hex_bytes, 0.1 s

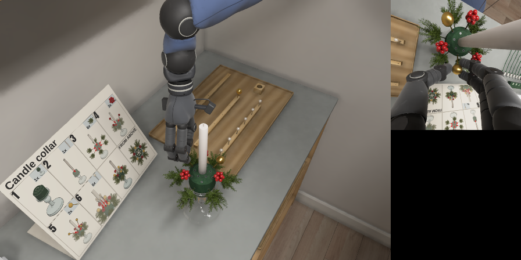R -33 677 553, 2 96 -28, -33 -26 -91, 13, tips 0 -19 176, 15 17 178, -15 17 178. Base. Camera 898, 0 73 68, 100 0 0

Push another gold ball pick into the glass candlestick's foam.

8217FE823800800800FFF800800800800800800800800800800800800
